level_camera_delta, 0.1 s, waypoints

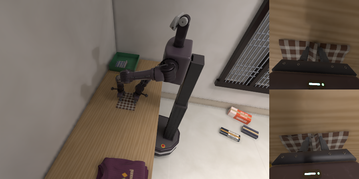R 28 1128 959, -21 98 4, -20 0 -98, 35. L -119 1131 990, 0 100 0, 21 0 98, 35. Base. Camera 1145, 2 70 71, 100 -2 0

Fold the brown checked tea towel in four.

R501504501500501500491 L500504499500500500492 B500500500
